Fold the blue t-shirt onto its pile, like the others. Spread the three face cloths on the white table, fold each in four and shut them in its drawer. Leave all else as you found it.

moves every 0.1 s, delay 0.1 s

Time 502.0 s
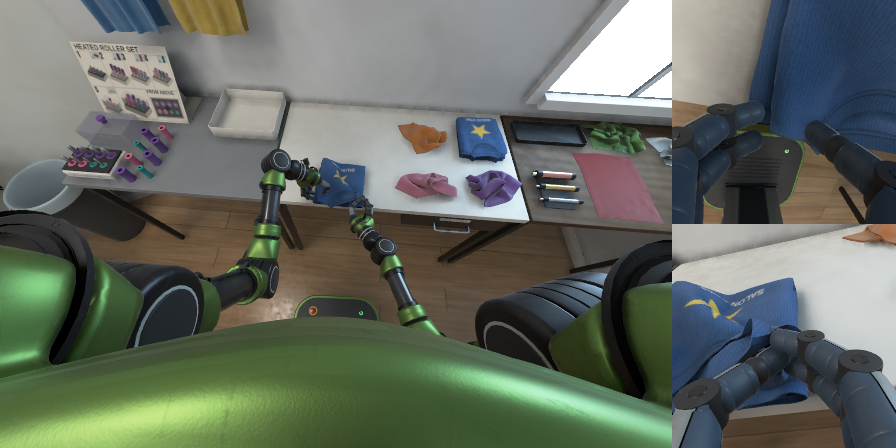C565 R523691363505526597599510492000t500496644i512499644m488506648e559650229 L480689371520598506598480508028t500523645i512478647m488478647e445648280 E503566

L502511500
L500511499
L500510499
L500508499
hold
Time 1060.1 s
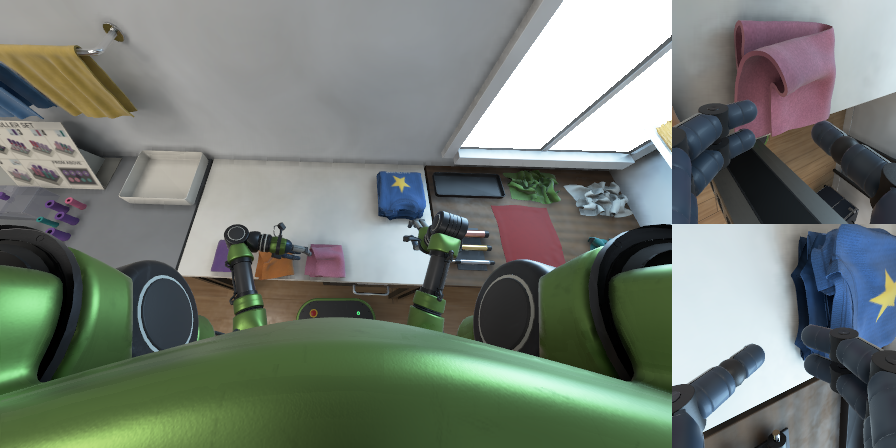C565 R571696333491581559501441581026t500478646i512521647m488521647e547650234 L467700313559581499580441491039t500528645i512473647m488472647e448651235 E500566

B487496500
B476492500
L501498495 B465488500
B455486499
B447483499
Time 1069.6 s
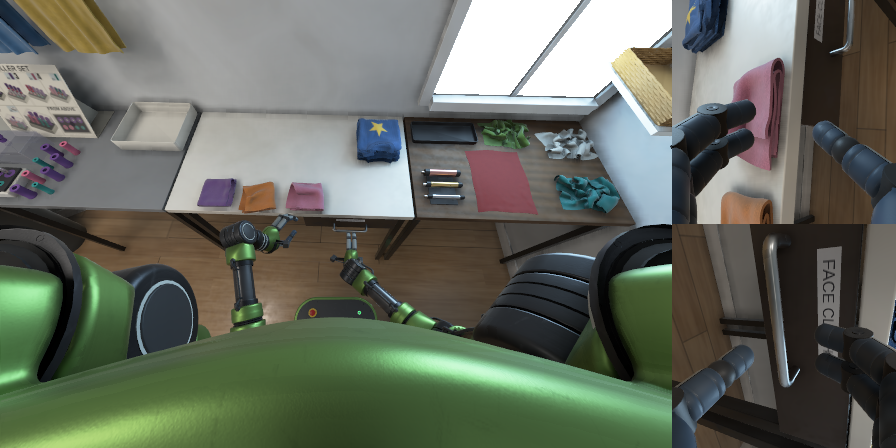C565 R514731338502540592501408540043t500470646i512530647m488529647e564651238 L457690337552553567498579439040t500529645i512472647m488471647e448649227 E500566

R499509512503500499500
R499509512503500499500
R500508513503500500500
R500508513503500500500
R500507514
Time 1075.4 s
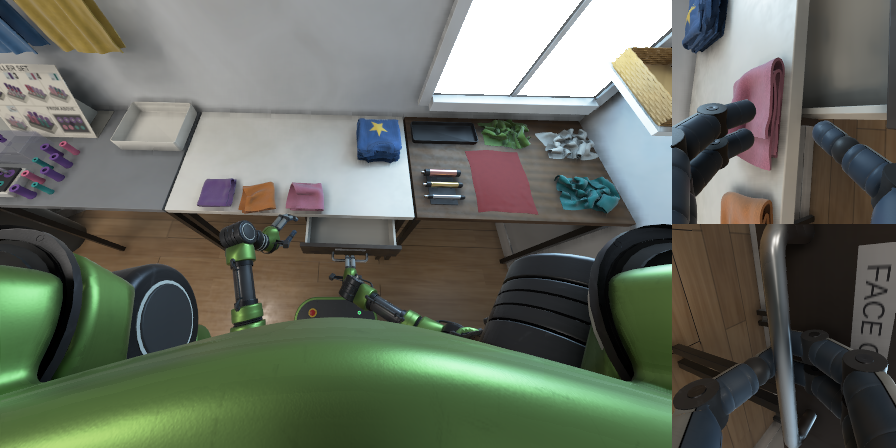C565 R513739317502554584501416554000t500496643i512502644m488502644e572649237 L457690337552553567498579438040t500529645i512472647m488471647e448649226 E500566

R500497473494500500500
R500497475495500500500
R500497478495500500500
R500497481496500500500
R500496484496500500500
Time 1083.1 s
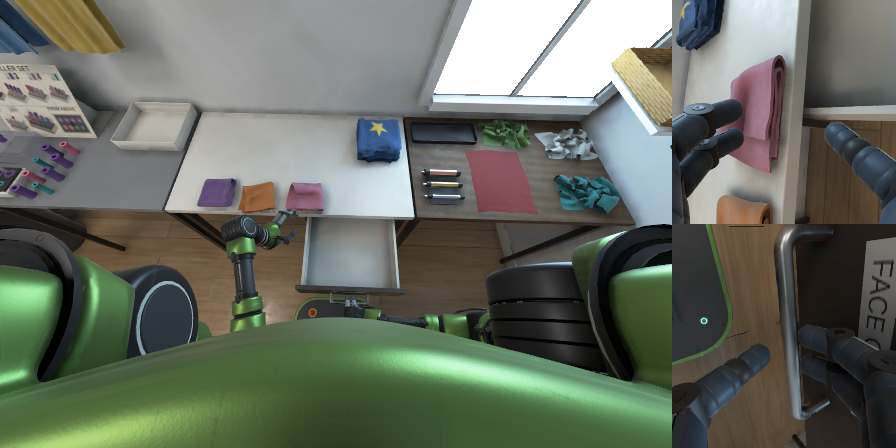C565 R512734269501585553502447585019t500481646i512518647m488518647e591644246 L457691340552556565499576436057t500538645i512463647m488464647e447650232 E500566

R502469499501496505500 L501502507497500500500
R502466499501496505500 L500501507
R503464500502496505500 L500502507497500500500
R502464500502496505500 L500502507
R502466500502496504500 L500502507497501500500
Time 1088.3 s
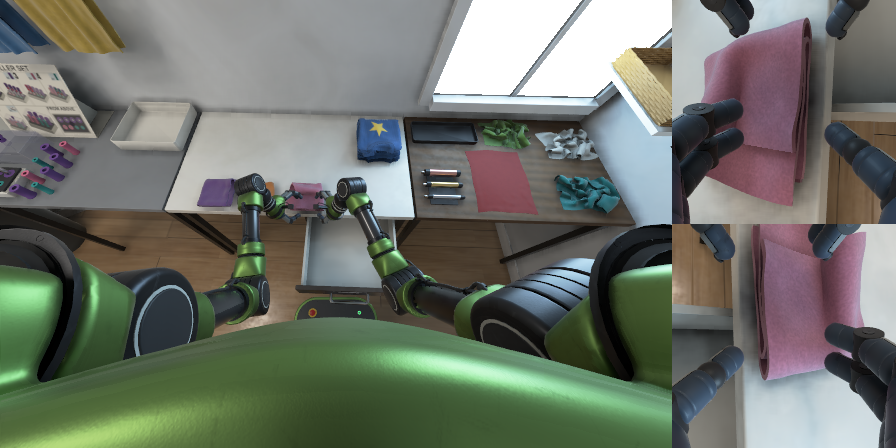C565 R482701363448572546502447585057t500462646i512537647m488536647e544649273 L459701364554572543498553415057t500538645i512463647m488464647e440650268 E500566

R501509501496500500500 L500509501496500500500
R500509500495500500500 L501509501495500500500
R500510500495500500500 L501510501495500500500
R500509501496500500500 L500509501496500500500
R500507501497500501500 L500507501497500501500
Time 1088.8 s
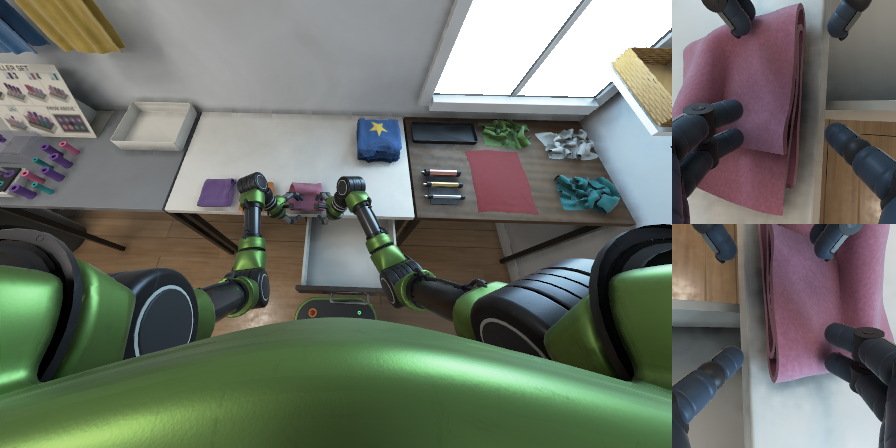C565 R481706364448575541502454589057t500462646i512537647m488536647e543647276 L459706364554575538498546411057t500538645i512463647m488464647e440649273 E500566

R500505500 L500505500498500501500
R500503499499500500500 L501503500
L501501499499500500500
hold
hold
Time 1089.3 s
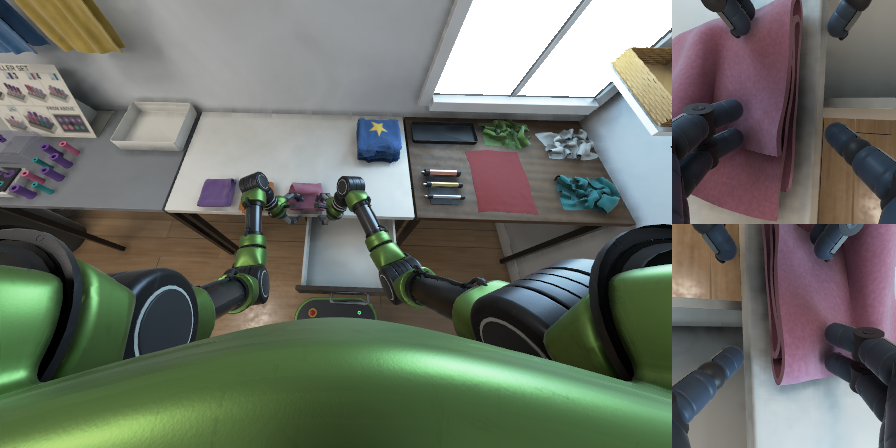C565 R481708364448576539502456590057t500462646i512537647m488537647e542647278 L459708365554576536497544410057t500538645i512463647m488464647e440648275 E500566

L500500499501500500500m500499499
R501499498501500500500 L500500498502500500500
R501500496503500500500 L500500496503500500500
R501500494504500500500 L500500494504500500500
R500501492505500500500 L500501492505500500500
R500501492506500500500 L501501492506500500500
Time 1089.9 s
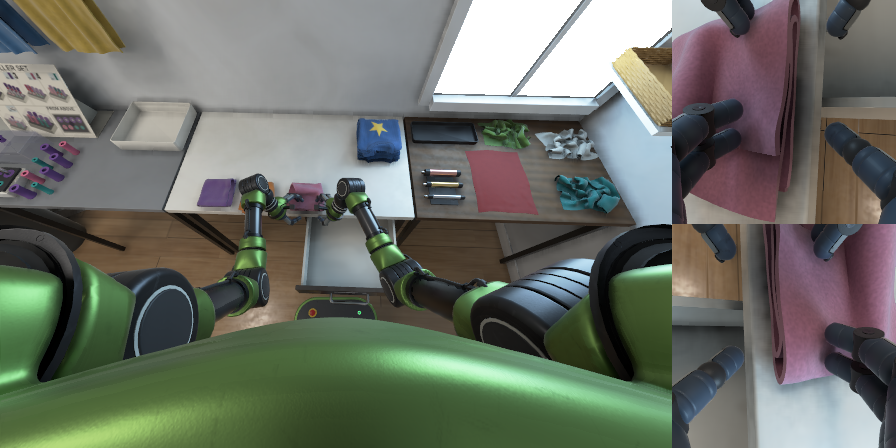C565 R481708363448575541502453588057t500462646i512537647m488537647e543647276 L458708364554575538497547412058t500538645i512463647m488462646e440649273 E500566

R500502492507500500500 L501502492507500500500m500501501
R501503492509500500500 L501503492508500499500
R501503492510500500500 L500504492510500499500
R501504491511500500500 L500503492511500500500m500502500
R500503492511500500500 L500503491512500500500
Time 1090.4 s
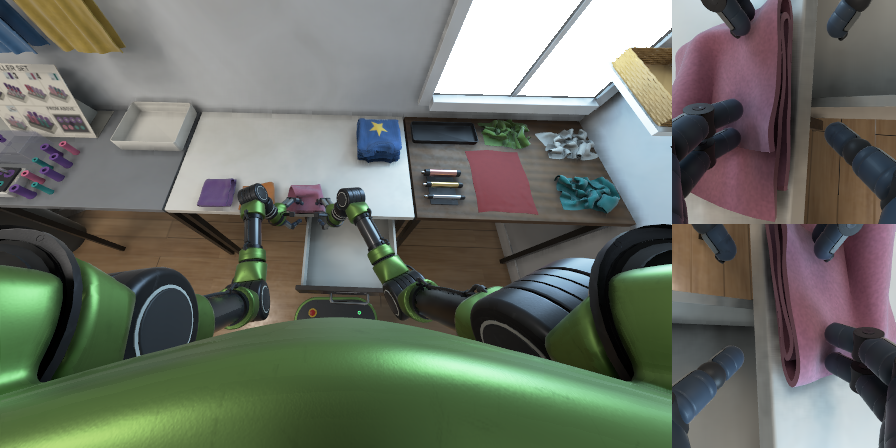C565 R481709360448570549502443582057t500462646i512537647m488537647e545650269 L459709361555570546498557418058t500538645i512463647m488462647e441651264 E500566

R500503492512500500500 L500503492512500500500m500503500
R500504492513500500500 L500504492513500500500
R501504492514500500500 L501505493513500500500
R501504493514501500500 L501505492514500499500
R500504493514500500500 L501504493514500499500
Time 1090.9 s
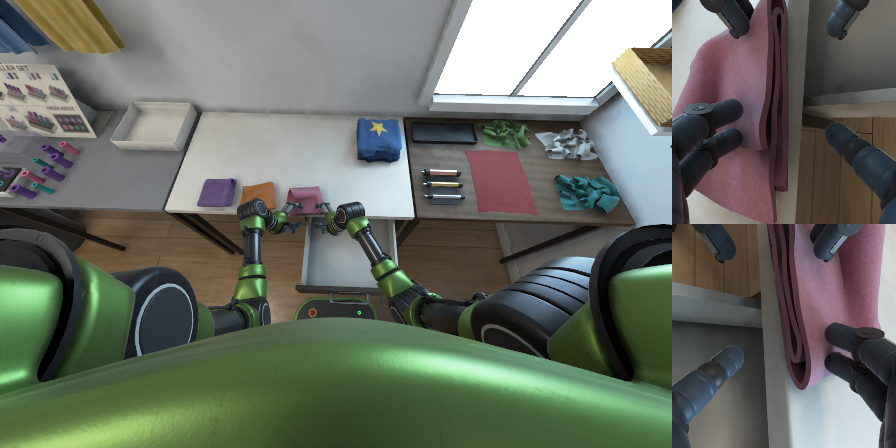C565 R481711358448559562502429570057t500462646i512537647m488537647e549651259 L458711358555560559497571430058t500538645i512463647m488463647e442652253 E500566

R500504493514500500500 L500504493514499500500
R501504494514500499500 L500504494514499500500
R501504494513500500500 L500504494513500500500
R501503495511500500500 L500503495511500499500m500502499
R500502496509500500500 L500502496508500500500
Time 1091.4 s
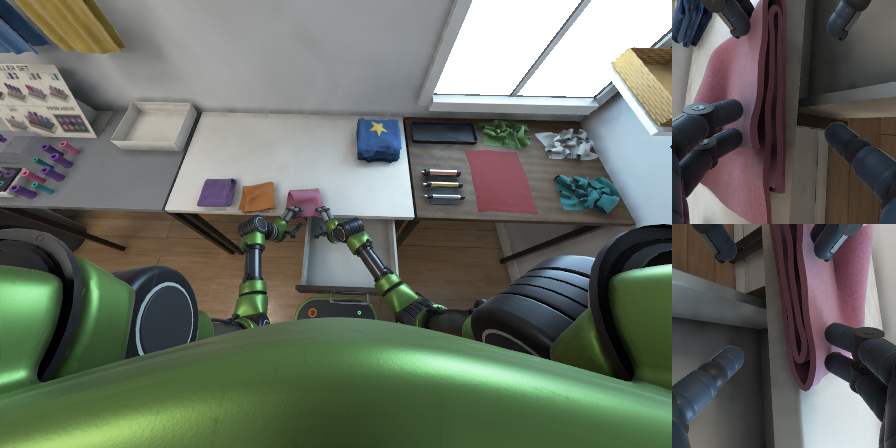C565 R482713356449545573501415553057t500462646i512537647m488537647e552652252 L459713356555545570498585447058t500538645i512463647m488463647e444652244 E500566

R500501497506500500500 L501501497506500500500
L501501498
hold
hold
Lm500501500
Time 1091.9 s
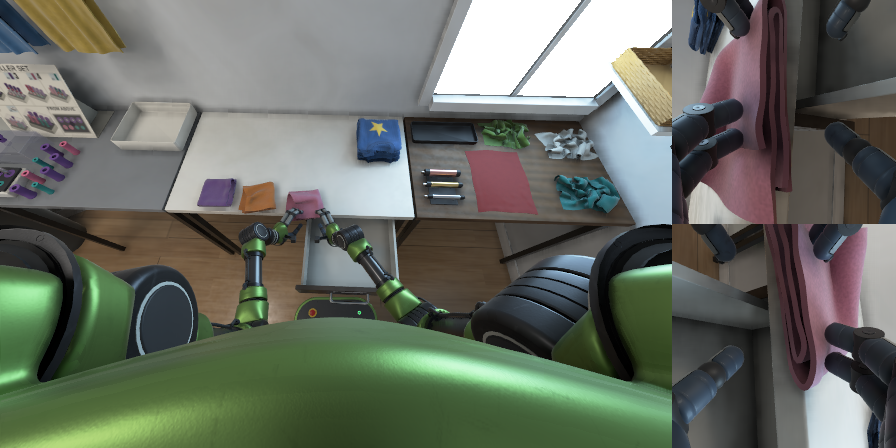C565 R481714355449539577501411546057t500462646i512537647m488537647e554652249 L459714355555539574498589455057t500538645i512463647m488464646e445651241 E500566

Lm500500501
Rt500502500i500498500m500498500 Lt500498500i500502500m500502500
R500499500t500505500i500495500m500495500 L500498500t500495500i500505500m500505500
R500497501 L500497501
R500496501t500505500i500495500m500495500 L500495501t500495500i500505500m500505500
R501494502t500505500i500495500m500495500 L500495501t500495500i500505500m500505500
R501494502t500505500i500494500m500495500 L500494501t500495500i500505500m500505500
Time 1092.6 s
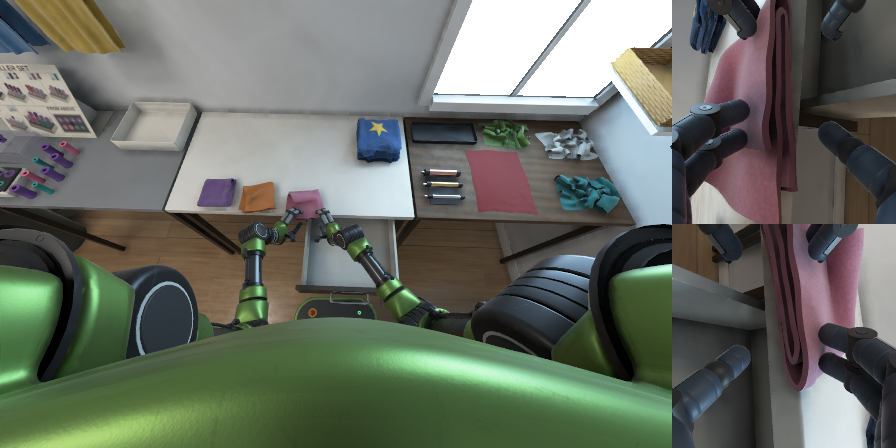C565 R481713355449539577501411546047t500468646i512532647m488531647e554652250 L459712356555539574498589455047t500533645i512468647m488467647e445651241 E500566

R500493502t500505500i500494500m500495500 L501494502t500495500i500505500m500505500
R500494502t500505500i500494500m500495500 L501493502t500495500i500505500m500505500
R500494502t500505500i500494500m500495500 L501493502t500495500i500505500m500505500
R501494502t500505500i500494500m500495500 L500494502t500496500i500505500m500505500
R501493501t500505500i500494500m500495500 L500494502t500496500i500505500m500505500
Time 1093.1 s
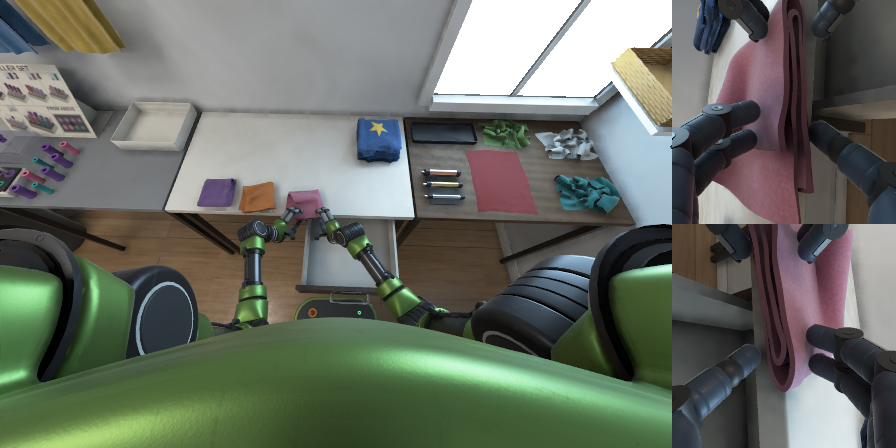C565 R481710356449539577501411546031t500475646i512523647m488524647e553652250 L459710357555539574498589455033t500525645i512476647m488474647e445652241 E500566

R500494501t500505500i500494500m500495500 L500494502t500496500i500505500m500505500
R500495501t500505500i500494500m500495500 L500494501t500496500i500505500m500505500
R500496501t500505500i500494500m500495500 Lt500496500i500505500m500505500
Rt500505500i500494500m500495500 Lt500496500i500505500m500505500
Rt500505500i500494500m500495500 Lt500496500i500505500m500505500
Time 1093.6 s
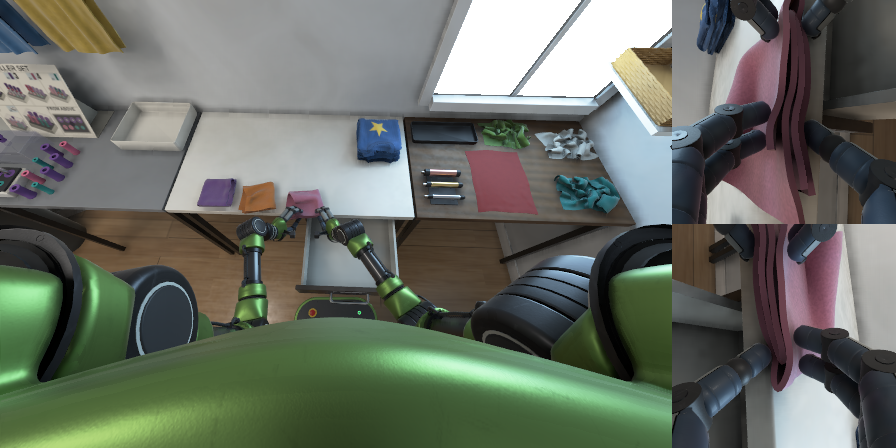C565 R482708357449539577501411546016t500483646i512515647m488517647e553652250 L459708358555539574498589454020t500519645i512483647m488481647e445652242 E500566

Rt500506500i500494500m500495500 Lt500496500i500505500m500505500
Rt500506500i500493499m500494500 Lt500495500i500506500m500505500
Rt500507500i500492499m500494500 Lt500495500i500506500m500506500
Rt500503499i500491499m500494500 Lt500495500i500507499m500506499
Ri500496498m500493499 Lt500494500i500508499m500507499
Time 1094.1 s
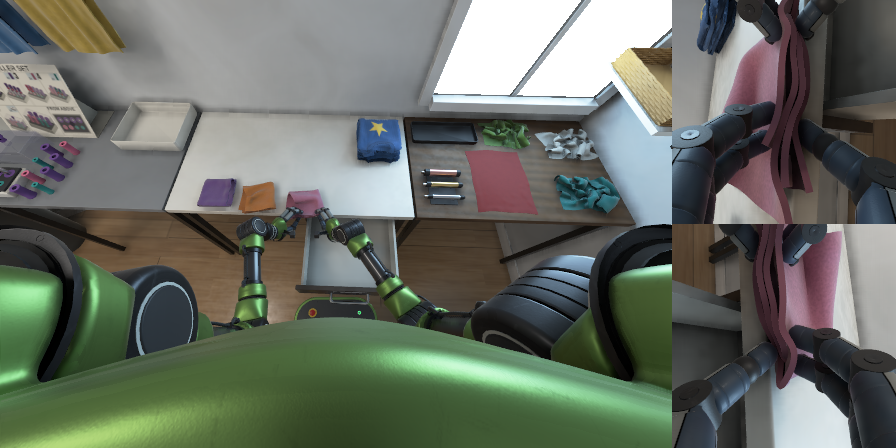C565 R481708357449539577501411546007t500487647i512511649m488511648e553652250 L459708358555539574498589454011t500515646i512488648m488486648e445652242 E500566

Rm500492499 Lt500499499i500508499m500508499
Rm500492499 Lt500499499i500504499
Rm500492498 Lm500509499
Rt500513494i500488495m500490495 Lm500509498
Rt500523489i500481492m500484491 Lt500491497i500509497m500508497
Rt500529484i500476488m500479487 Lt500481492i500517493m500514493
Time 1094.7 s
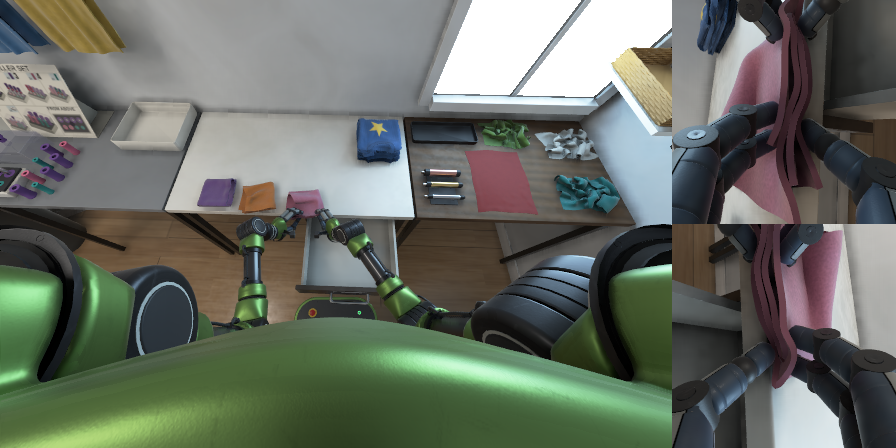C565 R481708357449539577501411546006t500485647i512510648m488506648e553652250 L459708358555539574498589455010t500517647i512490648m488490649e445652242 E500566

Lt500473486i500523488m500521488
Ri500478489m500479489 Lt500472485i500523488m500523488
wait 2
R501498499 L500498500
R501495499 L500495500499500500500
R501492499499500500500 L500492499
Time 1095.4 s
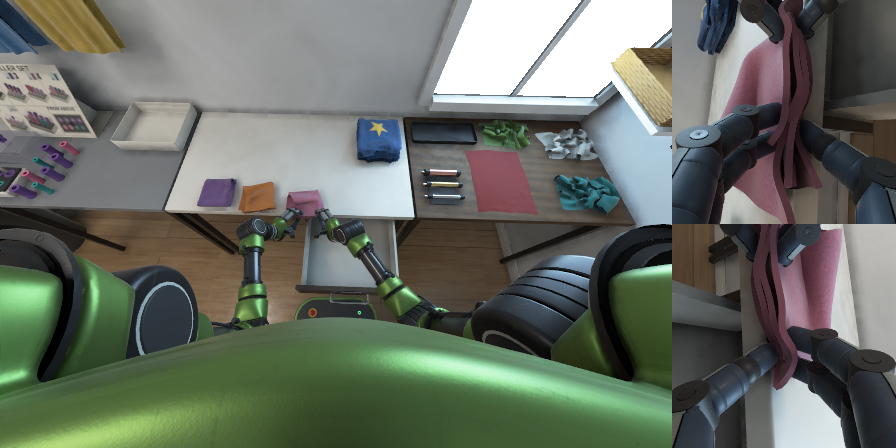C565 R481708357449539577501411546003t500487646i512509647m488506647e553652250 L459708358555539574499589455005t500515646i512492647m488491647e445652242 E500566

R500489499498500500500 L500489498498500500500
R500486498497500500500 L500487498497500500500
R500484498497500500500 L500484498497500500500
R501482498497500500500 L500482498497500501500
R501480497496500500500 L500480497496500501500
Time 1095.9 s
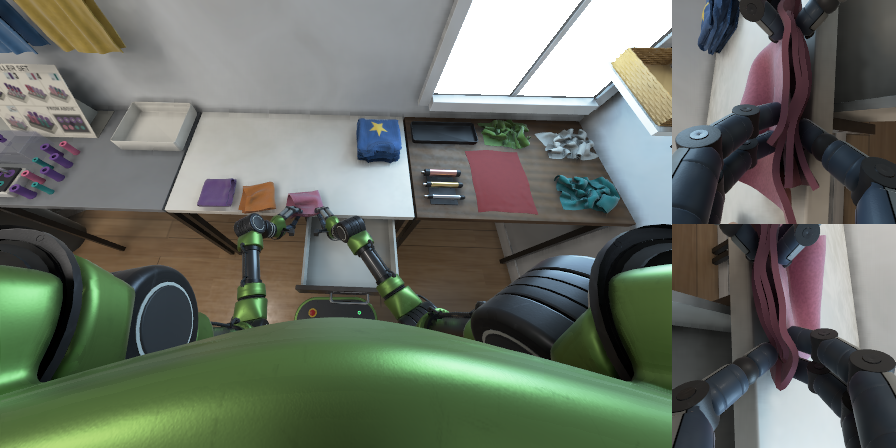C565 R481703357449541575501413549003t500487646i512509647m488506647e553652250 L459703357555541573499587451005t500515646i512492647m488492647e445652242 E500566

R501479496495500500500 L501478496495500500500
R500477495494500500500 L500477495494500500500m500521489
R500476493493500500500 L500476493493500500500
R501475490493500500500 L501475490493500500500
R502476487492500500500 L502476488493501500500
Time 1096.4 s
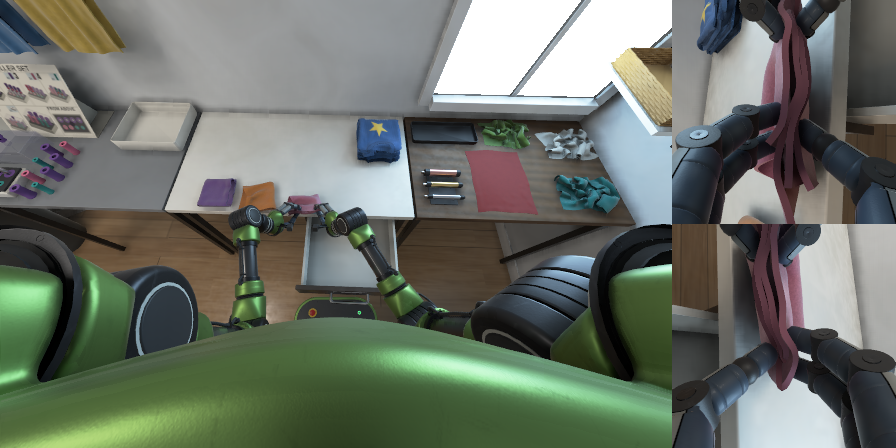C565 R481694355449547572501417556003t500487646i512509647m488506647e553652250 L459694356555547569499583444005t500515646i512492647m488492647e444652242 E500566

R503478485492500500500 L502478486492501500500
R502482485492500501500 L502482485492500500500
R503486484493500501500m500480489 L503486484492500500500
R505490483494500500500 L505490482494500500500
R507493481494500500500 L507493481495501500500
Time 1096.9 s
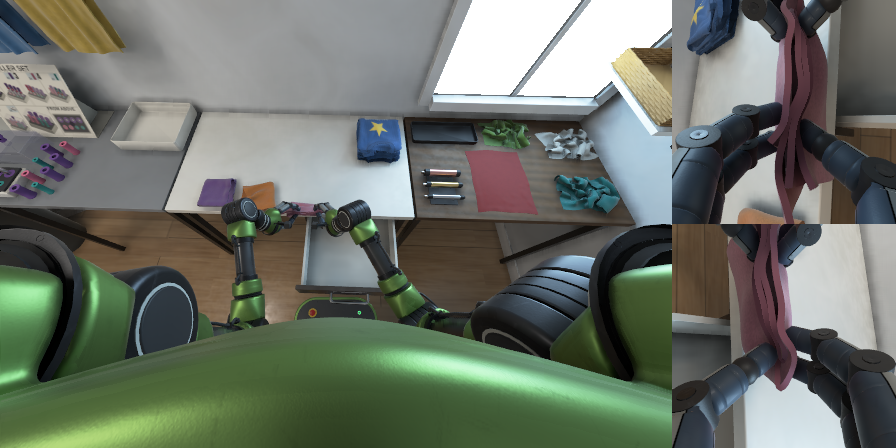C565 R482685349449555566502424565003t500487646i512508647m488505647e554652249 L460685349555555563499576434005t500515646i512492647m488492647e444652242 E500566

R510496480495500500500 L510495479495501500500
R514497479495500500500 L513496479495501501500
R517497480495500500500 L516497480495500501500
R518498482495500500500 L518498482495500500500
R518499486496500500500 L518499486496500500500
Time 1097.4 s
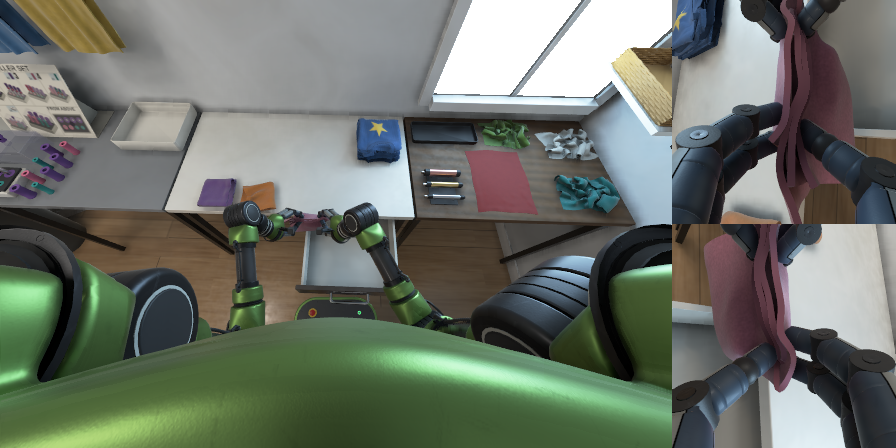C565 R487683340449561561502430571003t500487646i512508647m488505647e557652244 L464683341554561558498570429005t500515646i512493647m488492647e444651237 E500566

R519499490497500500500 L518499490497500500500
R519499493498500500500 L518499493498500500500
R520499495498500500500 L519500494
R521500495 L521500495498500500500
R522501496499500500500 L522500496
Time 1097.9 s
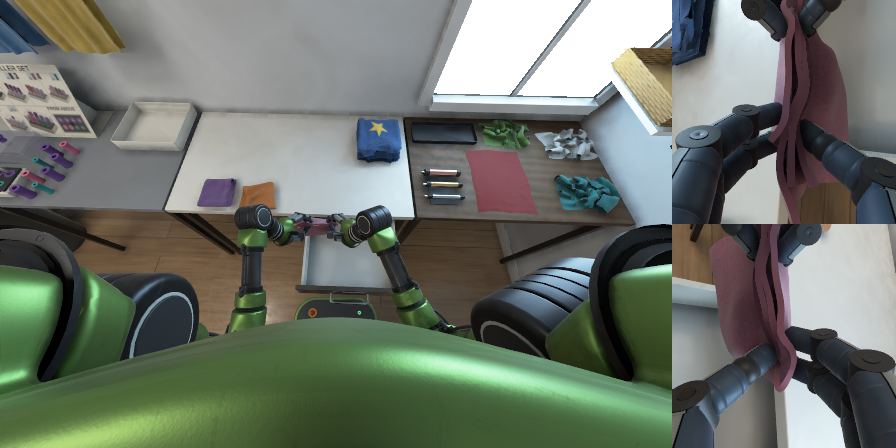C565 R496683336449563558502434575003t500487646i512508647m488505646e558651239 L473683336554563555498567425005t500515646i512493647m488493647e443650234 E500566

R522501496499500500500 L522501496
R522501497 L521501497499501499500
R521501497499501500500 L520501497
R519501498499501500500 L518501498
R516501499 L516501499499500500500
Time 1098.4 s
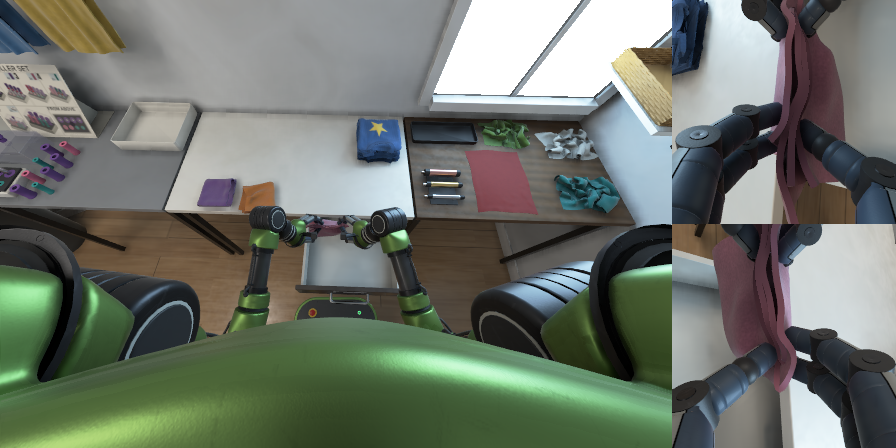C565 R505683334448564557502435576003t500487646i512508647m488505646e558650234 L483683335555564554498565424005t500515646i512493647m488493647e440651234 E500566

R514501499499500500500 L513501499
R511501499 L510500499
R508500499 L508500499
hold
hold
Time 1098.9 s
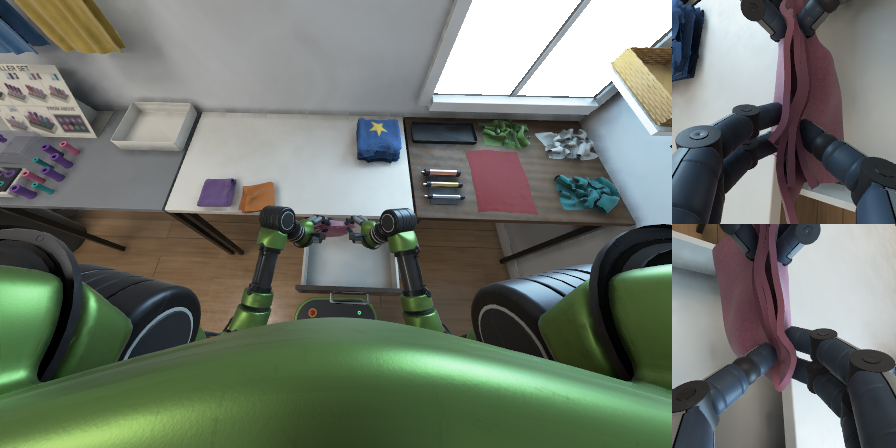C565 R511684334448565556502436576003t500487646i512508647m488505646e556650233 L489684335554565553498564423005t500515646i512493647m488493647e439651236 E500566

hold
hold
hold
hold
hold
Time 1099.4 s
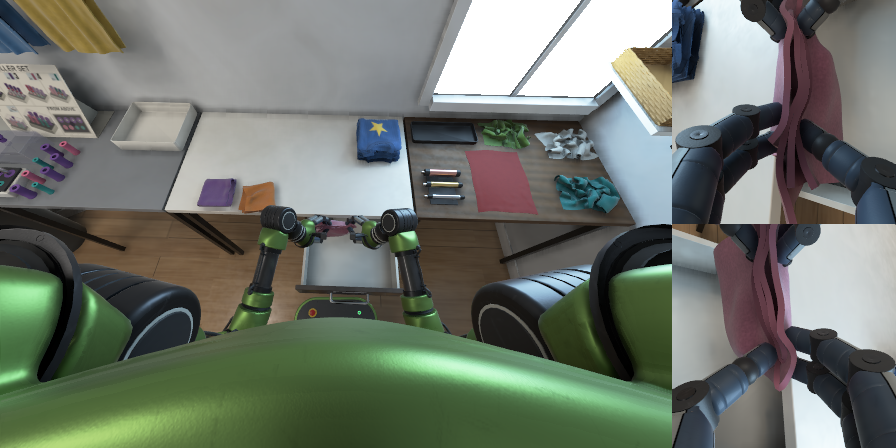C565 R512684334449565556502436576003t500487646i512508647m488505646e556650233 L489684335554565553498564424005t500515646i512493647m488493647e439651236 E500566

hold
R500502501 L499502501
R499505503 L498505503
R497510506 L496510507
R496514509 L495514509
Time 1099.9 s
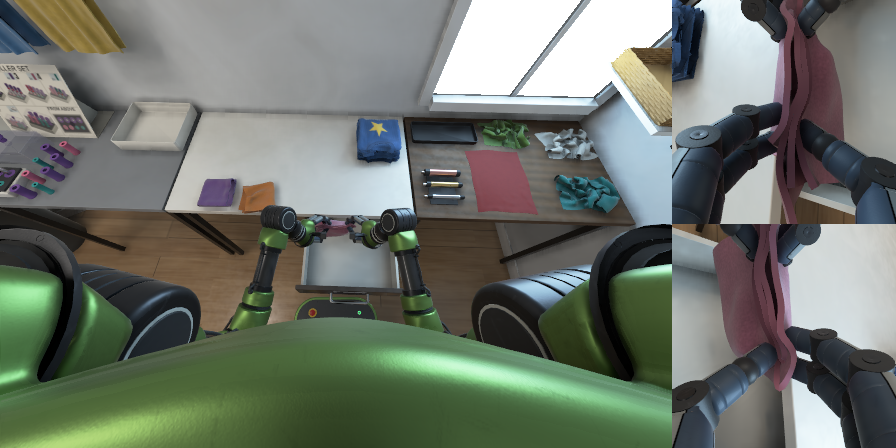C565 R511685335449565556502436576003t500487646i512508647m488505646e556650233 L489685336555565553498565424005t500515646i512493647m488493647e440651236 E500566

R496517510 L495518510
R496519510 L495519509
R497520507 L496520507
R498521505 L497521505
R499521503 L498521503
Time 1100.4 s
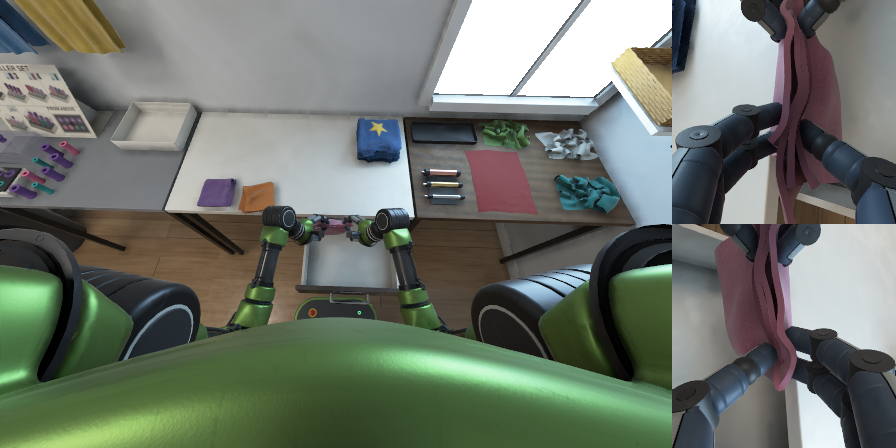C565 R509694339448565556502436577003t500487646i512508647m488505646e556651237 L487693340555565553498564424005t500515646i512493647m488493647e441651239 E500566

R499521503 L499521502
R500522502 L499522502
R500522501 L499523501
R500522500 L499522501
R500520500 L500520500
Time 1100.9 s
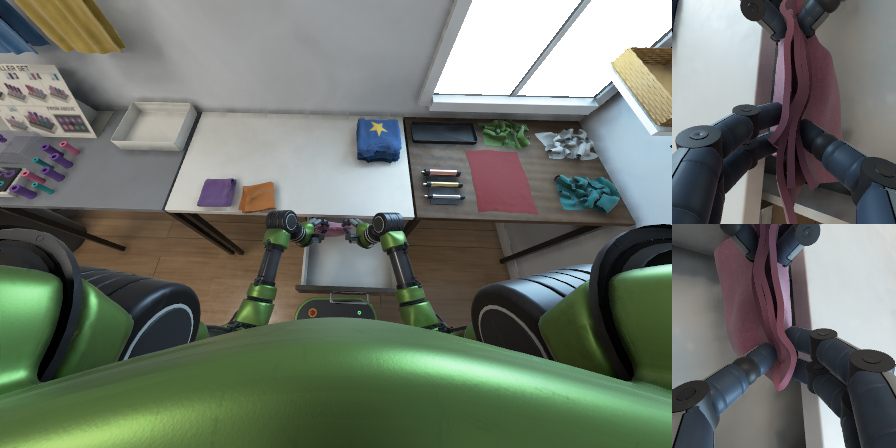C565 R509704341448565556502436576003t500487646i512508647m488505646e556651239 L486704341555565553498564424005t500515646i512493647m488493647e441651240 E500566

R500516499 L500516500
R501512499 L500511499
hold
L499502499
hold
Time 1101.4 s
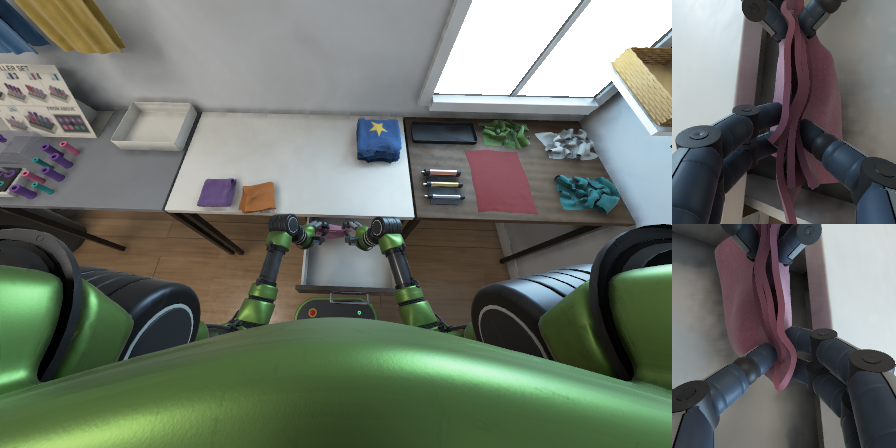C565 R509710341449565556502436576003t500487646i512508647m488505646e555651239 L486710342555565553498565424005t500515646i512493647m488493647e441651241 E500566

hold
L500499499
R500500499
R500501498 L500501498
R500503497499500500500 L500503497499500500500
R500506495 L500506495
R500508494498500500500 L500508494498500500500
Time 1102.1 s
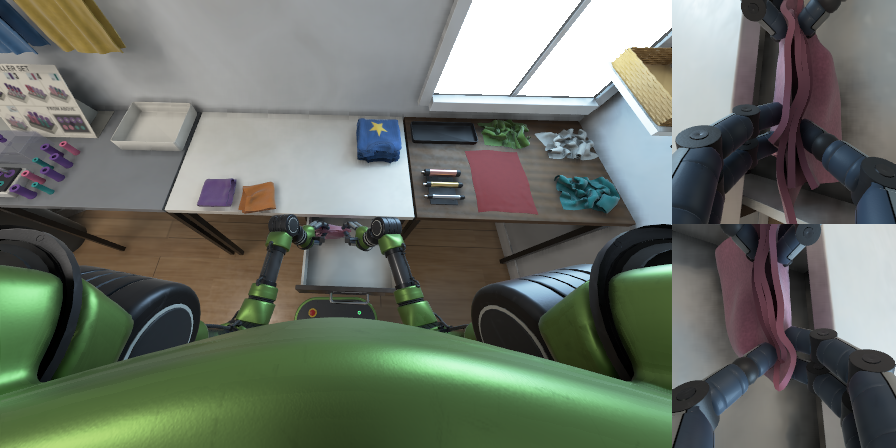C565 R509711341449565556502436577003t500487646i512508647m488505646e555651239 L486711341554565553498564423005t500515646i512493647m488493647e441651241 E500566

R500511492 L499511492
R500513490498500500500 L499512490498500500500
R501514489497500500500 L500514488497500500500
R501514488497500500500 L500514488497500500500
R500514488497500500500 L500515488497500500500
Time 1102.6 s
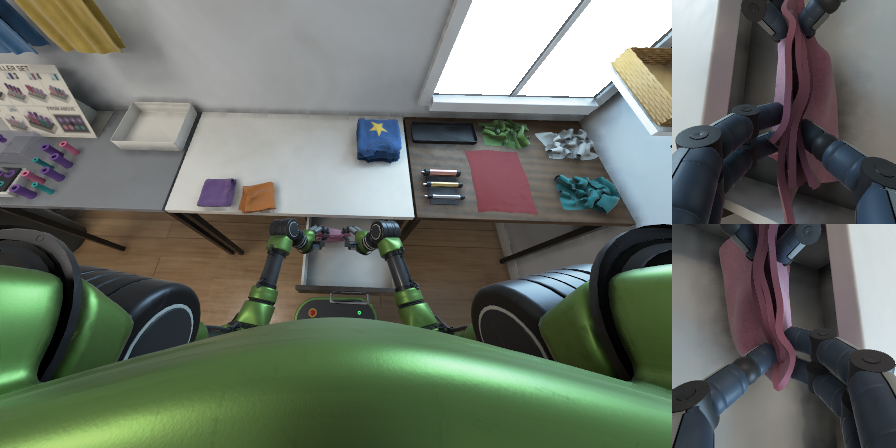C565 R509716338449567554502438579003t500487646i512508647m488505646e556651238 L486716338555566551498562421005t500515646i512493647m488493647e441651240 E500566

R500514487497500500500 L499515487497500500500
R500514487497500500500 L499514486497500500500
R500514486497500500500 L499513486497500501500
R500513486497500500500 L499513486497500501500
R500513485497500500500 L499513486497500500500
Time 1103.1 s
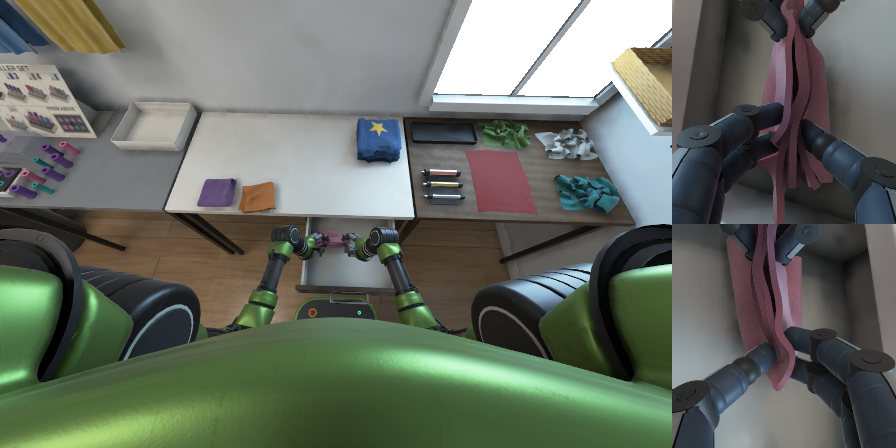C565 R509723332449569551502442581003t500487646i512508647m488505646e556651237 L486723332554569548498558419005t500515646i512493647m488493647e441651238 E500566

R500513485497500500500 L499513485497500500500
R500512485497500500500 L499512485496500500500
R500511485497500500500 L500511484
R500511484497500500500 L500510484497500500500
R500510484497500500500 L499510483497500500500
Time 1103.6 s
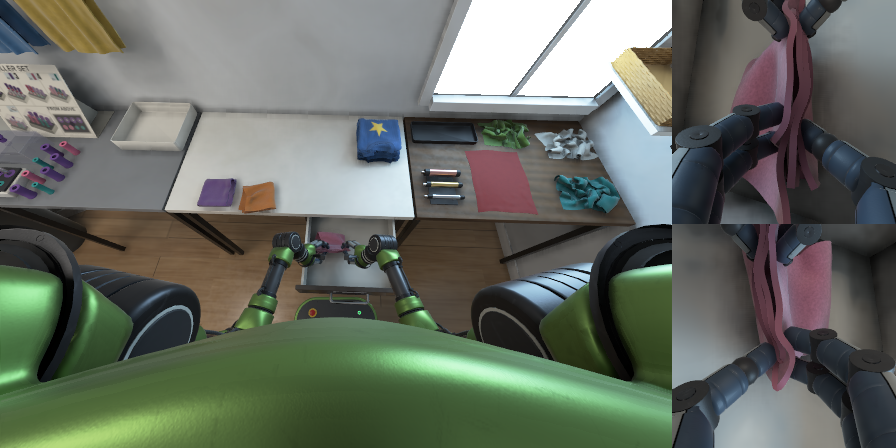C565 R509729325449571548503446584003t500487646i512508647m488505646e557651235 L486729326554571545498554416005t500515646i512493647m488493647e440651236 E500566

R500508484497500500500 L499508484497500500500
R500507485 L499507486
R500505487498500500500 L500505488498500500500
R500504490 L500504490
R500502493 L499503492
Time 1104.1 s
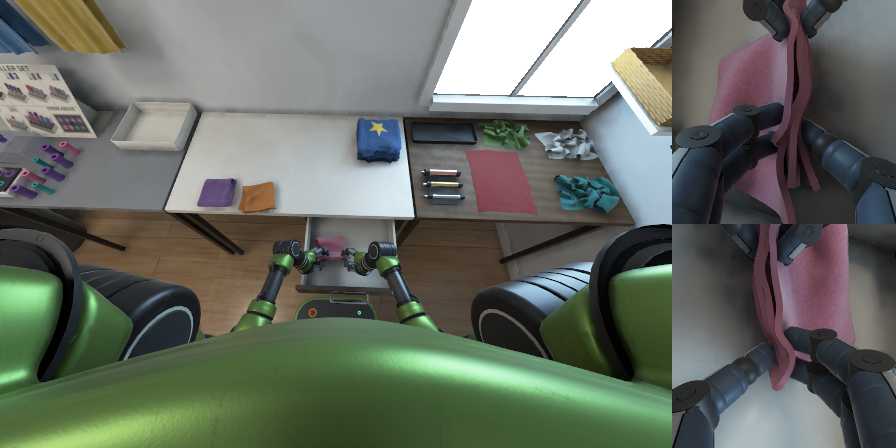C565 R509733319449573545503449586003t500487646i512508647m488505646e558650232 L486733320554573542498551414005t500515646i512493647m488493647e439650233 E500566

R500501496499500500500
hold
R501500499 L500499499
hold
hold
hold
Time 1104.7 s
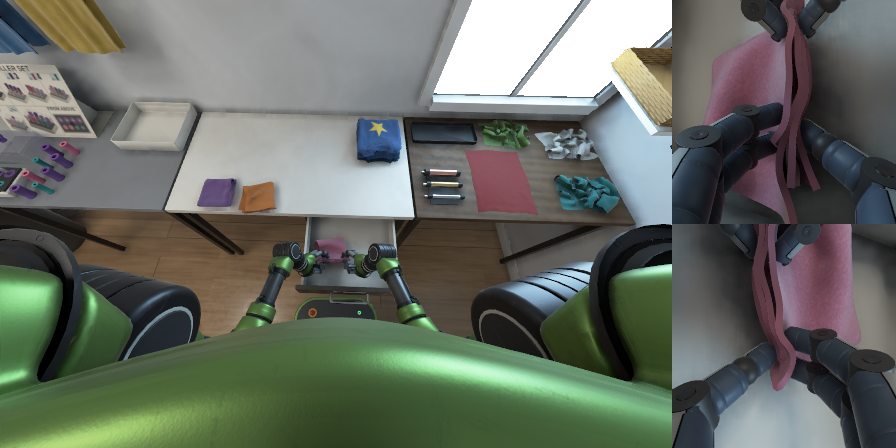C565 R509734317449574544503450587002t500487646i512508647m488505646e558650231 L486733318554573542498551414005t500515646i512493647m488493647e439650232 E500566

R500500498 L500501499
R500501498 L499502498
R500503497 L499503497
R500503496 L499503496
R500503495 L500503495
R501502496 L500502496
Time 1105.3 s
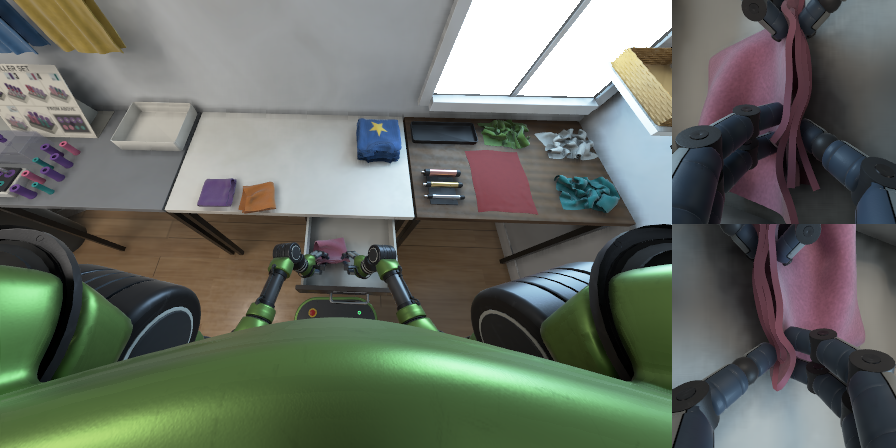C565 R508735316449574544503450587002t500487646i512508647m488505646e559650231 L486735317554573542498551414005t500515646i512493647m488493647e439650232 E500566

L500501497
hold
R500500499
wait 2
Rt500523488i500483492m500485492 Lt500477488i500518491m500516492
Rt500506495i500500498m500503498 Lt500494495i500500497m500499497
Rt500485499i500520500m500523500 L500500498t500514499i500481500m500480500
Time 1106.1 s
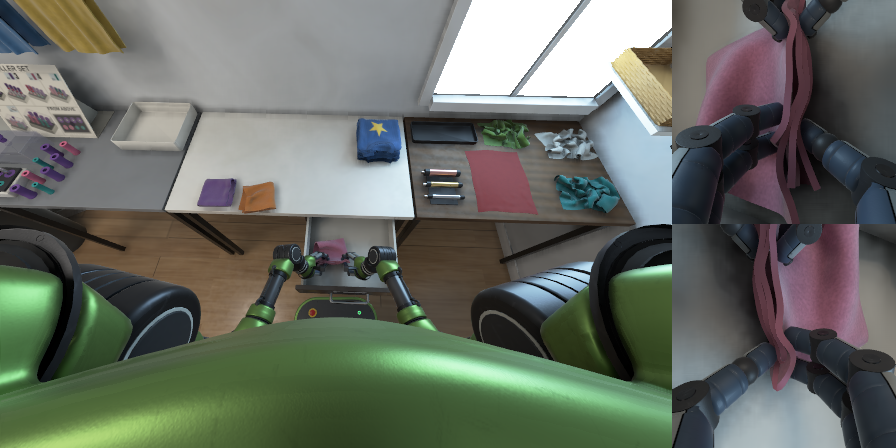C565 R509735315449574544503450587003t500486646i512508647m488505646e559650231 L486735316554573542498551414005t500515646i512493647m488493647e438650231 E500566

Rt500478500i500521500m500528501 Lt500521500i500479500m500478500
Rt500476501i500526500m500527501 Lt500522501i500473500m500473501
R500499499t500487500i500515500m500514500 L500499500t500512500i500484499m500485500
Rt500496500i500507500m500505500 Lt500503500i500492500m500493500
Lm500499500
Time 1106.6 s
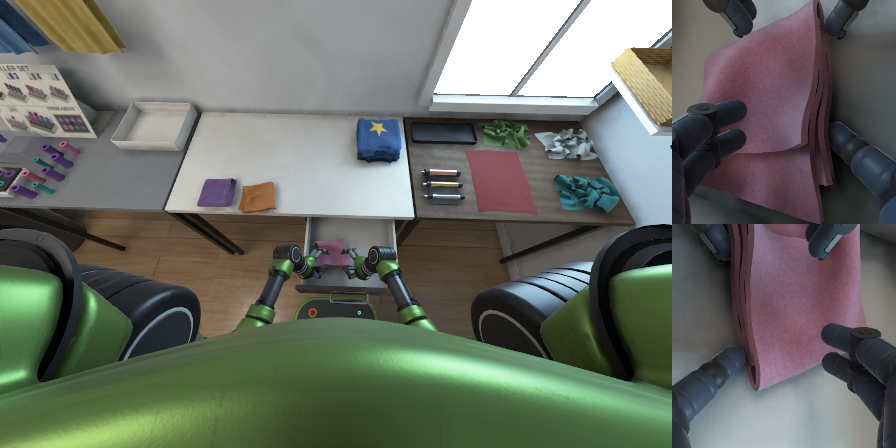C565 R509735315449574544503450587055t500463645i512535647m488535647e559650230 L486735316554573541498550414055t500538645i512465646m488465647e438650231 E500566

Rt500501500
R500499498 L500499498
R500499497 L500498497
R500498497 L500498496499500500500
R500498497 L500498496
R500498496499500501500 L500498497
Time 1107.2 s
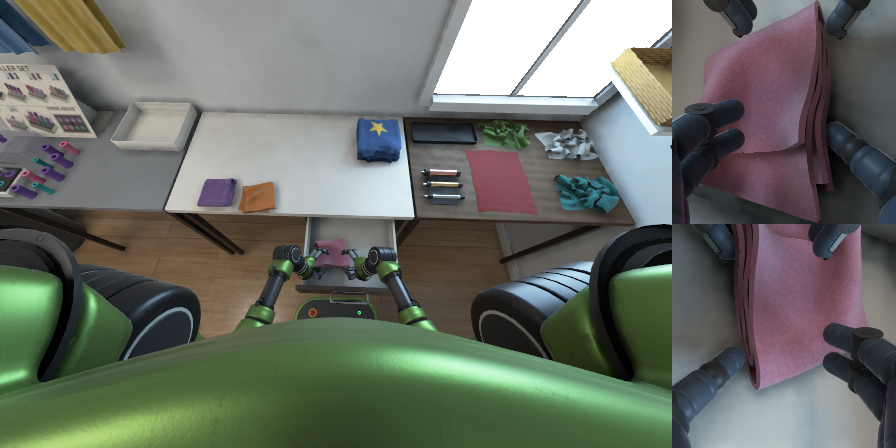C565 R509735315449574544503450587055t500463645i512536647m488535647e559649230 L486735315554573541498550414055t500537645i512464647m488464647e438650231 E500566

R500498496 L500498497499500500500
R500497496499500500500 L500497497
R500497497 L500497497499500500500
R500498497499500500500 L500497497
R500498497 L500498497499500500500
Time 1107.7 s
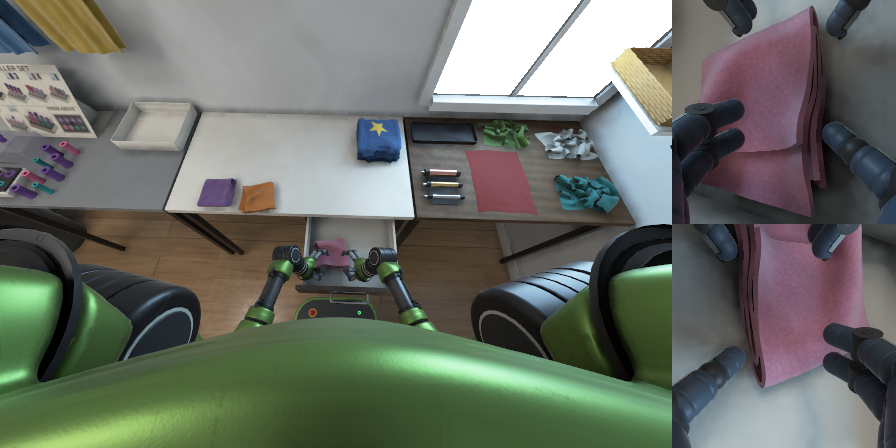C565 R509734313448574543503451587055t500463645i512536647m488535647e559649229 L486734314554574540498549413055t500537645i512464647m488464647e438650230 E500566

R500498498498500500500 L500498498498500500500
R500498498 L500498498
R500498499 L500497499
R500498498499499500500 L500498499499501500500
R500498498 L500498499
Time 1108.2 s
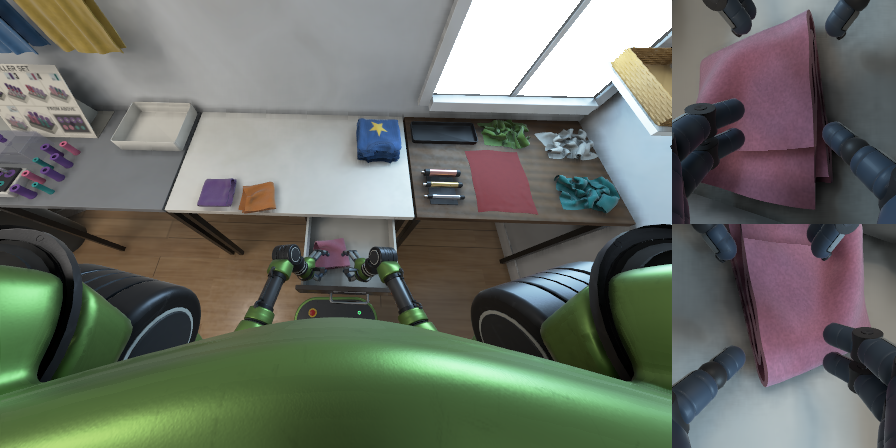C565 R509733312448575542503453588055t500463645i512536647m488535647e559649228 L486733313554575539498547412055t500537645i512464647m488464647e438649229 E500566

R500498499499500500500 L500499499499500500500
L500499499
R500499500499500500500 L500499499499500500500
hold
hold
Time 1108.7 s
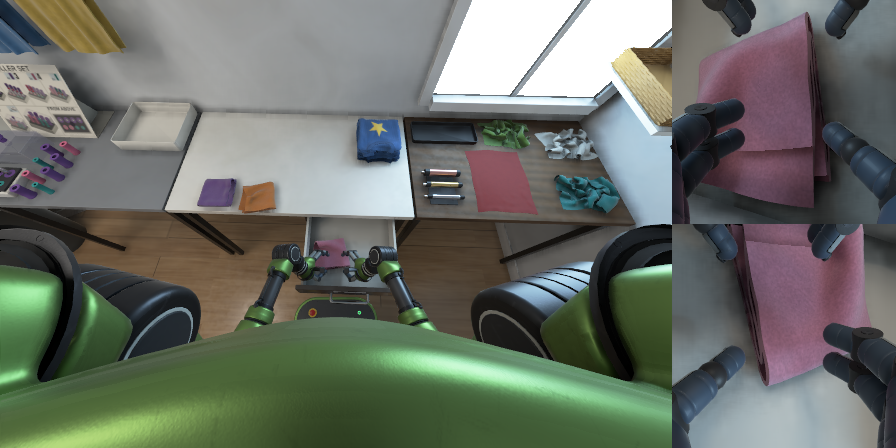C565 R509733312448575540502454589055t500463645i512536647m488535647e559649229 L486733312554575537498546411055t500537645i512464647m488464647e438650230 E500566

R500500499
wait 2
R501496500 L500498500
R502493501 L501496500
R504487502501500500500 L501493500
R505483504 L502491499
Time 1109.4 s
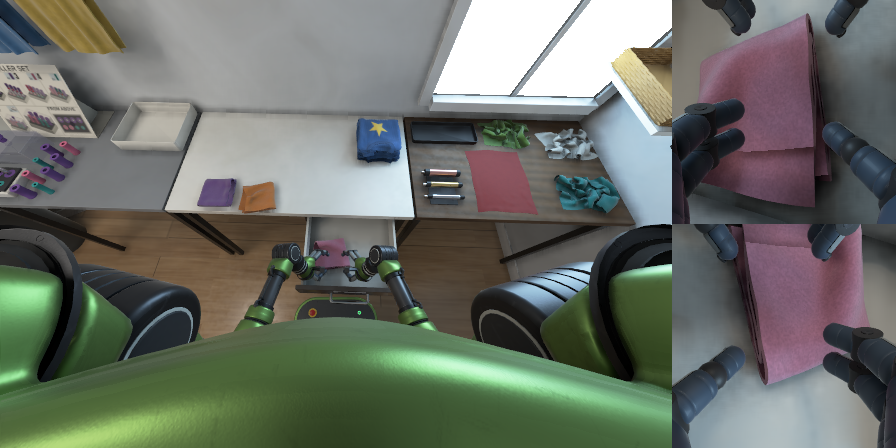C565 R509732312448576540502455589055t500463645i512536647m488535647e559649228 L486732313554575537497545411055t500537645i512464647m488464647e438650230 E500566

R507480505501500500500 L502491500
R508478506501500500500 L503493501
R508478507502500500500 L503495504
R508478508502500500500 L504495508
R509479509503500500500 L503496511
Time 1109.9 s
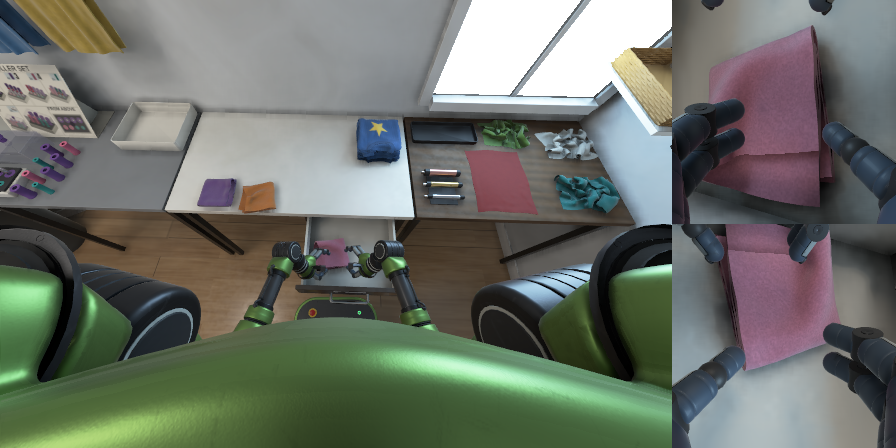C565 R512723315448575541502453588055t500463645i512536647m488535647e558649226 L487729313554576537497545411055t500537645i512464647m488464647e438649229 E500566

R509479510503500500500 L503497512
R510479510503500500500 L503499511
R510480511503500500500 L503500511
R510481511 L502501510
R509483511502501500500 L501501509
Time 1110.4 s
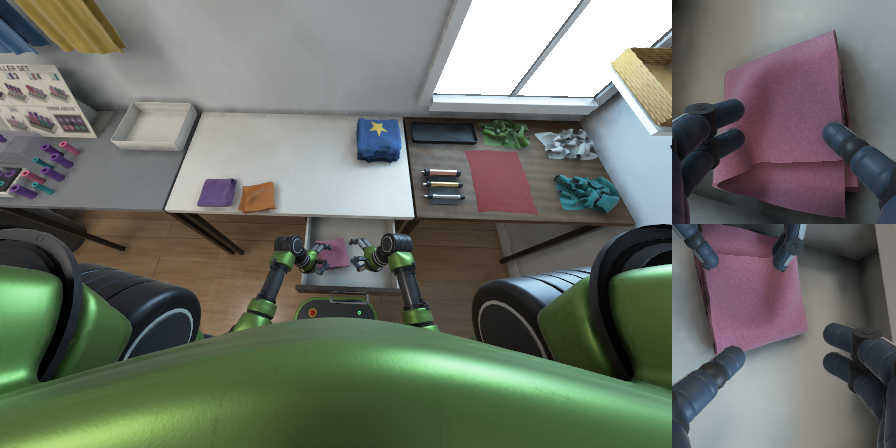C565 R516713319448573544502449586055t500463645i512536647m488535647e556649225 L488728318554576537497545411055t500537645i512464647m488464647e439650234 E500566

R507487509502500500500 L501502507
R505491507502500500500 L501502505
hold
R501497501
hold
